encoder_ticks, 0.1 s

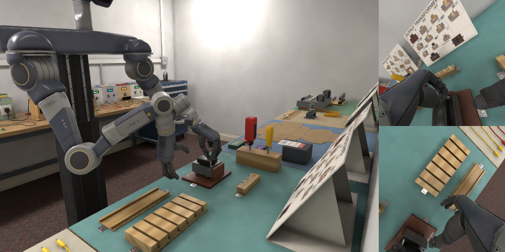R joints -22 32 -22 89 19 -113 141, 401 95 122, 0 71 -71, 0 -71 -71, 88, tips 15 -5 124, 24 98 125, 6 99 126, -10 41 66, -21 39 59. L joints 72 34 -97 118 1 -88 50, 440 228 113, 3 9 -100, -96 -29 -5, 0, tips 15 -42 123, 24 -52 125, 6 -54 125, -10 -40 64, -21 -39 58. Torso joints 629. Base. Camera 934 -541 479, -59 77 -25, 79 61 -2
1795,2418,1794,3064,2267,763,3650,88,15,-5,124,24,98,125,6,99,126,-10,41,66,-21,39,59,2870,2433,941,3390,2059,1050,2616,0,15,-42,123,24,-52,125,6,-54,125,-10,-40,64,-21,-39,58,629,0,0,2048

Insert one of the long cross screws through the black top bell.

1795,2418,1794,3064,2267,763,3650,88,15,-5,124,24,98,125,6,99,126,-10,41,66,-21,39,59,2886,2438,939,3389,2066,1060,2608,0,16,-47,123,23,-48,125,6,-50,124,-10,-40,61,-21,-39,55,629,0,0,2048
